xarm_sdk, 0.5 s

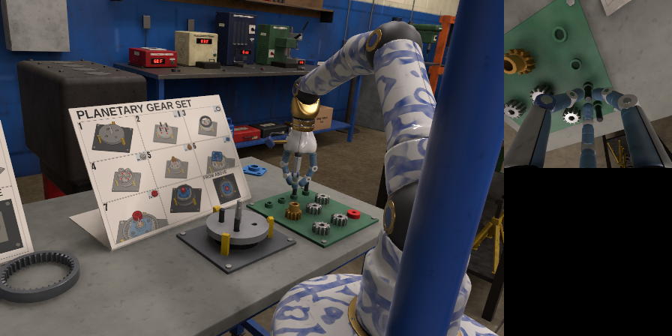R 596 -163 50, 0 1 -100, 77 -64 0, 17, tips 0 -16 147, 14 8 147, -15 9 146. Base. Camera -254 447 444, 83 -46 -33, -46 -88 7
arm.set_servo_cartesian([595.8, -163.3, 49.9, -179.8, -0.3, 50.2])
arm.set_gripper_position(101)
arm.move_thumb(0.0, -16.2, 146.5)
arm.move_index(13.8, 8.0, 146.8)
arm.move_middle(-15.0, 8.7, 146.3)
base.move(0.0, 0.0, 0.0)

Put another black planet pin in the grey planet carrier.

arm.set_servo_cartesian([595.9, -163.3, 43.7, -179.9, -0.4, 50.2])
arm.set_gripper_position(0)
arm.move_thumb(0.0, -10.1, 145.9)
arm.move_index(7.6, 4.1, 145.2)
arm.move_middle(-8.9, 5.6, 146.5)
